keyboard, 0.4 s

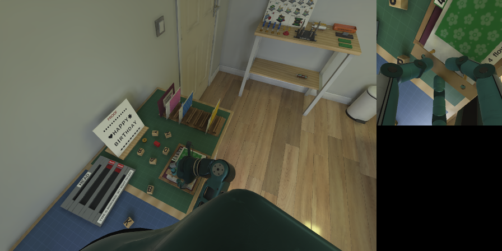R -39 692 283, -37 92 15, 83 40 -40, 22, tips 0 -19 152, 17 10 153, -17 10 153. Base. Head -52 52. Camera 768, 0 78 62, 100 0 0

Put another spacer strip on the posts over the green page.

> f2 w1 x16
